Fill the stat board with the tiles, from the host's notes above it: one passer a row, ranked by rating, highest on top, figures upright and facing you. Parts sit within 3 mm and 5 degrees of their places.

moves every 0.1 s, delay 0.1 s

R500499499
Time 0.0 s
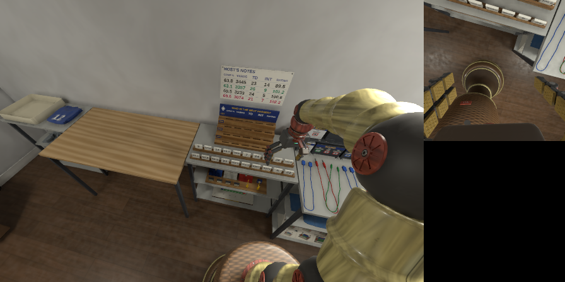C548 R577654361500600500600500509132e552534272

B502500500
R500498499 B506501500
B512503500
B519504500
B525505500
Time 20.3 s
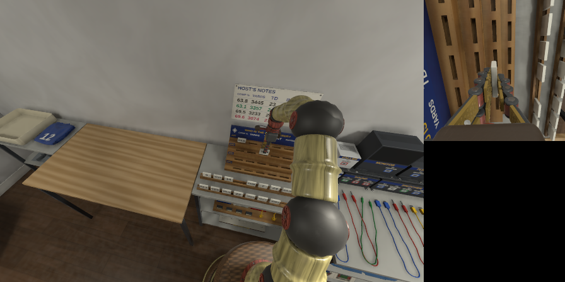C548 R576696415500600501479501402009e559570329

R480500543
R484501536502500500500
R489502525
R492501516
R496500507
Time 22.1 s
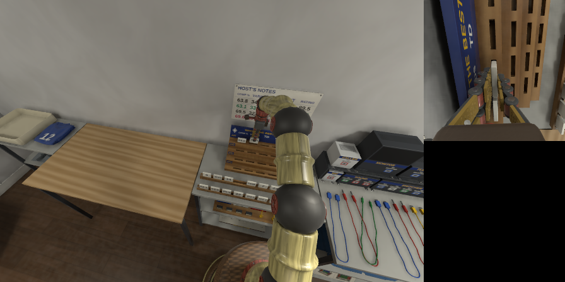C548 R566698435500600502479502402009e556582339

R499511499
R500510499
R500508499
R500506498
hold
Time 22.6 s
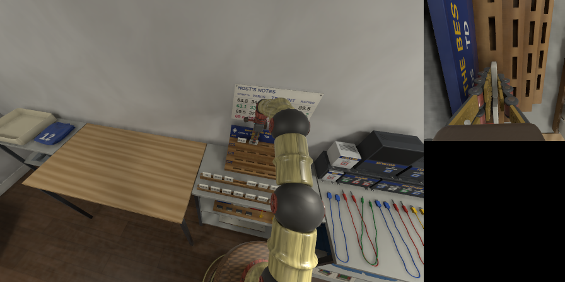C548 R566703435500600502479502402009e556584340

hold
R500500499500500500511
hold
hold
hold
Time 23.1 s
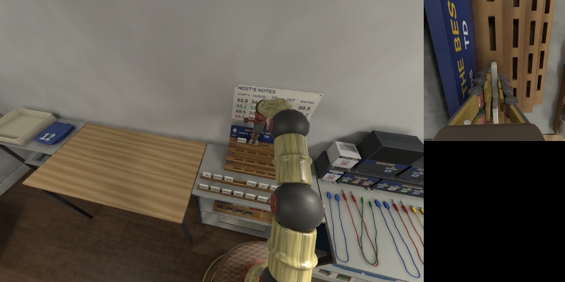C548 R566704436500600502479502402009e556585341

hold
hold
R499495498
R499484498
R501470497
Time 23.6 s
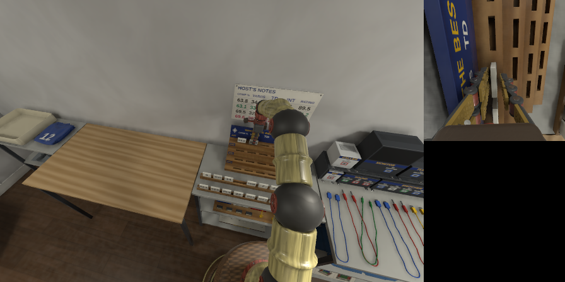C548 R566704435500600502479502402020e556585340

R508459489
R516459477
R525467465
R530479458
R534491455
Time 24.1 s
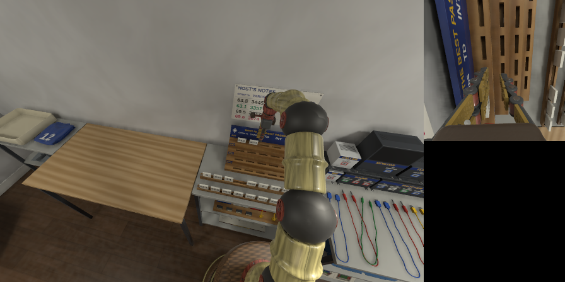C548 R574687425500600503479503402020e559571331

R534496455
R534500454498500500500
R533501454
R533504453
R533506454
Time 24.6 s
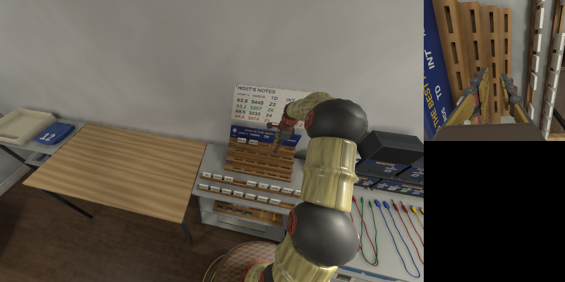C548 R592686403499600502479502402020e566560317

R533508454
R533509455499500499500
R532511455
R532513455
R531515455
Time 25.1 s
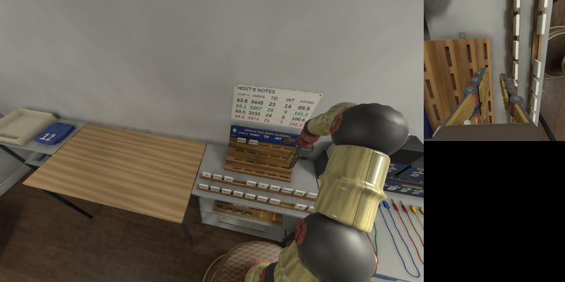C548 R610692380500600502479502402020e573556307

R531515456499500499500
R531517457
R531519458
R530522458498500500500
R529524459
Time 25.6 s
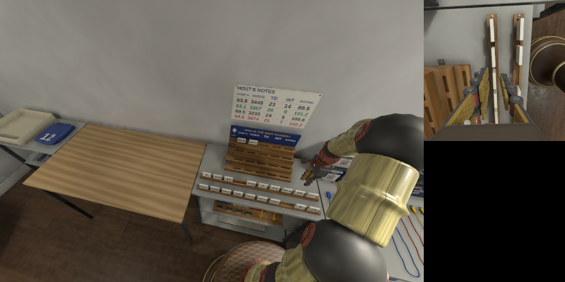C548 R626702359500600501479501402020e582556300

R528527460
R526531462
R522537467
R518541473
R511542483
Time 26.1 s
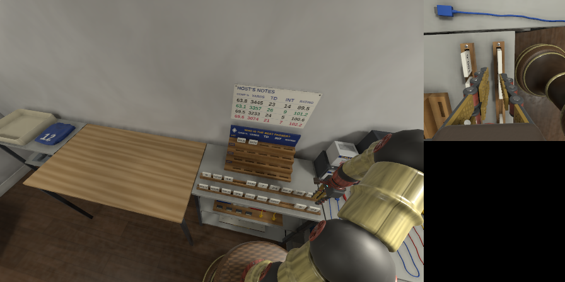C548 R640719340499600500479499402020e595563297

R505538493
R500529498
R499519499
R499508500
hold
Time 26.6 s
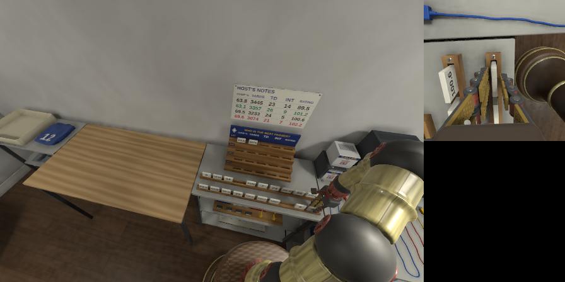C548 R643735337500600499479499402020e603575301

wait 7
R499498499500500500480
hold
hold
hold
hold
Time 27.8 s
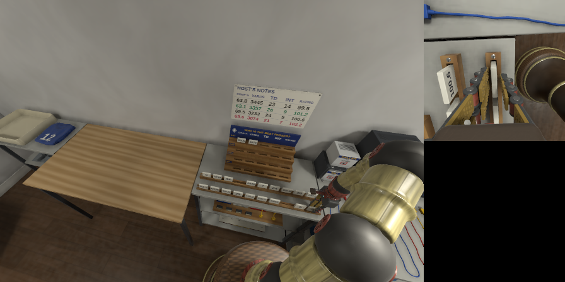C548 R642735337500600499479499402020e603575301

hold
hold
hold
hold
hold
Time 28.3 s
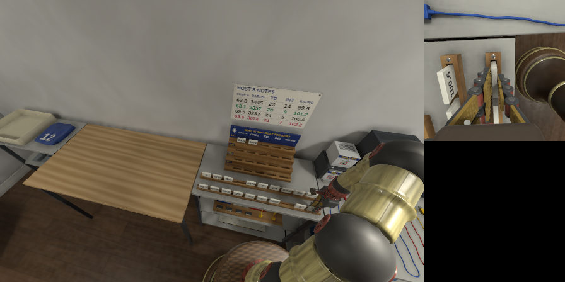C548 R642735337500600499479499402009e603575302

R499491499
R499478499
R498463502
R494452505
R489448511
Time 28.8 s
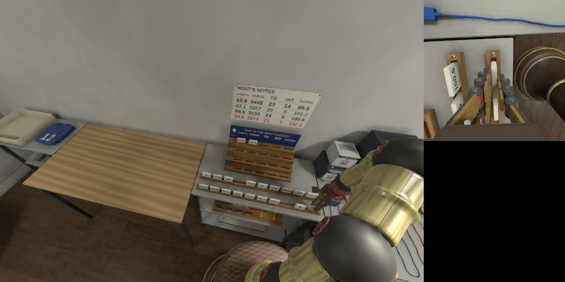C548 R642728338500600500479500402009e600570299

R484449519
R479455525
R476459530500500500500
R473464533
R472467536
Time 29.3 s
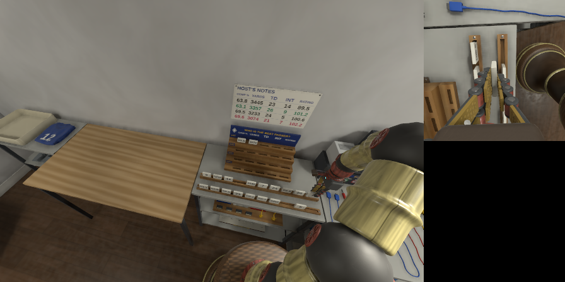C548 R632702350501600499479500402009e584555296

R470471537501500501500
R470473539
R469476540
R470479541
R469482542
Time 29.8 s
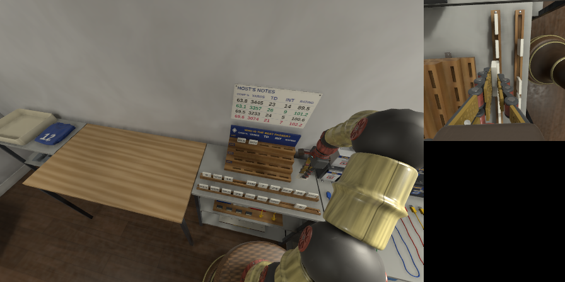C548 R619690368501600500479500402009e576552299

R469485543
R469487544502500500500
R470490544
R471492545
R471496546
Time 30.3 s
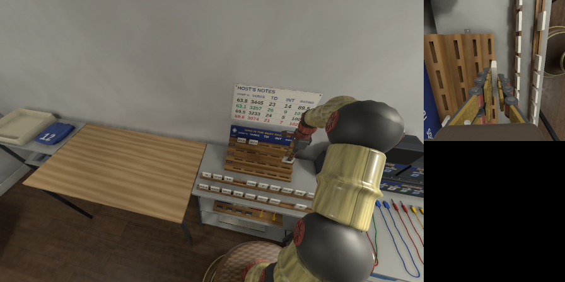C548 R603683390501600501479501402009e570555308

R473501547
R474505547
R477510546
R480515546502500500500
R486520542
